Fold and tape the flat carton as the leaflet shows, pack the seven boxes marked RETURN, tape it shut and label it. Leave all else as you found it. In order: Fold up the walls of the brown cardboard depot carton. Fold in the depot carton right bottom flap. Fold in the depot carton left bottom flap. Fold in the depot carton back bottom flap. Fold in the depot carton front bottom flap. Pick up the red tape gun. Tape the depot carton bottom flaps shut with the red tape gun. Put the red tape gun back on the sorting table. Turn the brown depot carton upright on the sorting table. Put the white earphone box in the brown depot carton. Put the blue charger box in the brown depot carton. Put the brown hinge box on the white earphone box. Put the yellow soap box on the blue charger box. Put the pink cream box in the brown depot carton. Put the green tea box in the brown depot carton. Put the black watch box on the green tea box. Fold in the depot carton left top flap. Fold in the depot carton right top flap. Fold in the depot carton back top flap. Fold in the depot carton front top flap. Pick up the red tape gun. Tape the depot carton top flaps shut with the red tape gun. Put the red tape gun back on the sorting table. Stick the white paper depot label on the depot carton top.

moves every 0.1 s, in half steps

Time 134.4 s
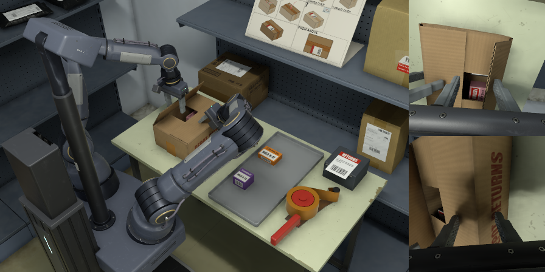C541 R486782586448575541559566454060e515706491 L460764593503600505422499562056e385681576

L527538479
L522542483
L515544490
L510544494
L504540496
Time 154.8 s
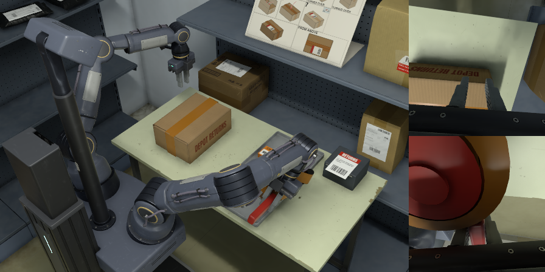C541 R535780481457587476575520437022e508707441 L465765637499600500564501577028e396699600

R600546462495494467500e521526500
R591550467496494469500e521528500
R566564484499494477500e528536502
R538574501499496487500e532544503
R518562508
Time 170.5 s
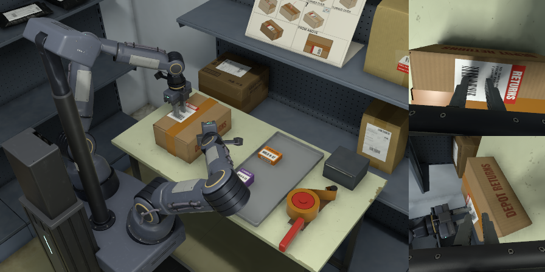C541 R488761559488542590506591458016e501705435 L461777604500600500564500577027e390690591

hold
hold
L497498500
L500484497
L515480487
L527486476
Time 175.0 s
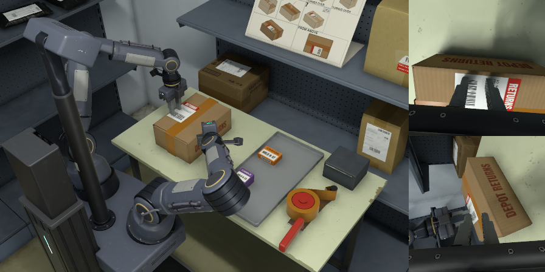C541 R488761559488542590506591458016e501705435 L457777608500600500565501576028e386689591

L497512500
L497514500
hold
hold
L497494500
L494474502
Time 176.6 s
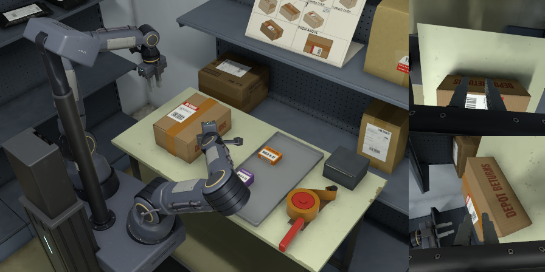C541 R488761559488542590506591458016e501705435 L438758622500600499565501576028e371684585

hold
hold
hold
hold
hold
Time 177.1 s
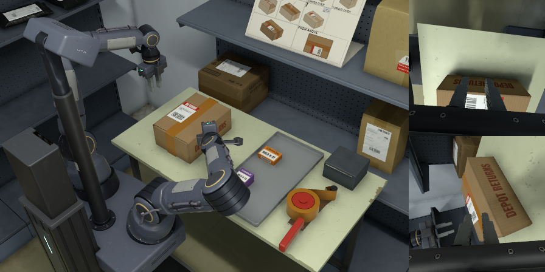C541 R488761559488542590506591458016e501705435 L438758622500600499565501576028e371684585

hold
hold
hold
hold
hold
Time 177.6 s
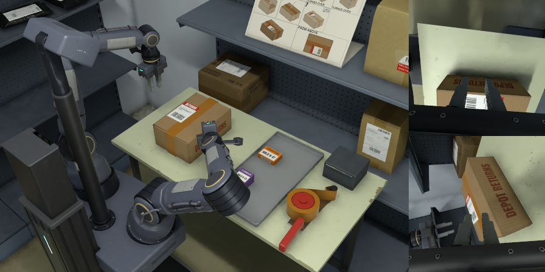C541 R488761559488542590506591458016e501705435 L438758622500600499565501576028e371684585

done
